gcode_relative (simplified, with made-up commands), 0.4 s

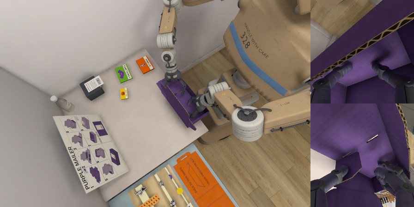R 398 -82 58, 4 57 -82, -89 40 23, 52, tips 0 -36 146, 0 33 147. L 367 24 19, 40 -19 -90, 44 90 1, 37, tips 0 27 146, 0 -27 146. Base. Camera 603 254 971, -7 -34 -94, -92 39 -7

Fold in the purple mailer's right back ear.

T1 G91 G1 X9.8 Y43.8 Z-0.2 A-0.1 B0.2 C-5.5 S47.6
T1 M100 (thumb) 0.0 2.3 0.4
T2 G91 G1 X0.0 Y0.0 Z0.0 A0.0 B0.0 C0.0 S66.6
T2 M100 (thumb) 0.0 1.1 -0.5
T2 M100 (index) 0.0 -1.0 0.2
